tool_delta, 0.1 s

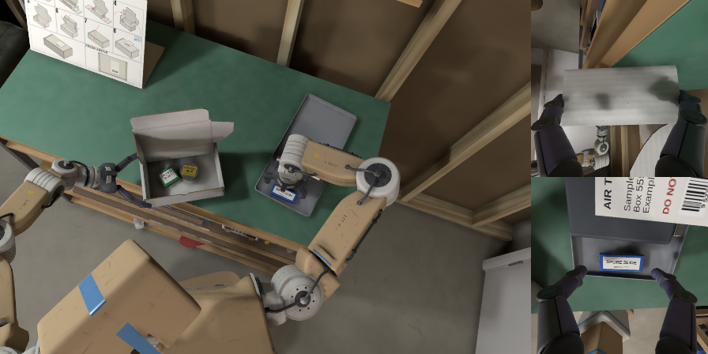R 169 1168 420, 4 100 7, 91 -1 -41, 96, tips 0 -57 146, 0 56 146. L -257 1188 439, 83 54 17, -20 0 98, 126, tips 0 85 138, 0 -83 140. Base. Camera 1230, 9 93 36, 100 -9 0

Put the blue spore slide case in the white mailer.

R500501522500500500503t500499500i500502500 L500500500500500500500t500479508i500534510 B500500500
